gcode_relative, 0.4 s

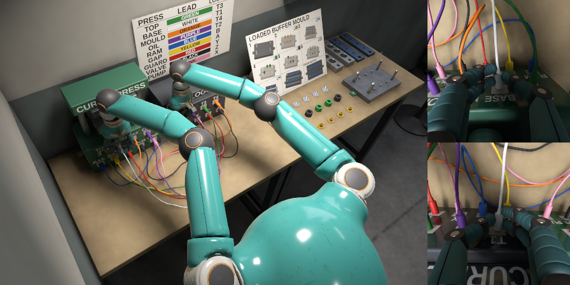R 656 -20 101, 0 2 -100, -11 99 1, 6, tips 0 -12 145, 12 11 147, -12 10 146. L 650 223 104, 3 1 -100, 11 99 1, 5, tips 0 12 146, 12 -10 147, -12 -11 147. Base. Camera -77 385 1025, 50 -38 -78, -56 -83 5

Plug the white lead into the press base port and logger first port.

T1 G91 G1 X3.2 Y-0.2 Z0.1 A-0.1 B-0.3 C0.2 S0.0
T2 G91 G1 X8.3 Y-0.5 Z0.2 A0.0 B0.0 C0.0 S0.0
